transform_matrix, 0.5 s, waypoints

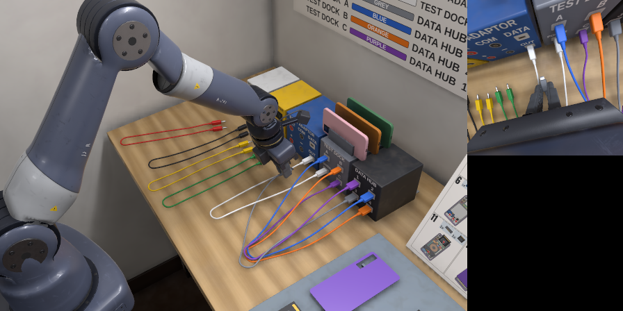R 594 -141 45, 27 -9 -96, -30 -96 0, 12. Camera -18 -600 771, 53 54 -66, 65 -75 -9
matrix: 0.915 -0.296 0.273 0.594 -0.284 -0.955 -0.085 -0.141 0.286 0.001 -0.958 0.045; gripper: 0.012

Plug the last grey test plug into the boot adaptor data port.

matrix: 0.902 -0.328 0.280 0.640 -0.313 -0.945 -0.099 -0.148 0.297 0.002 -0.955 0.081; gripper: 0.000
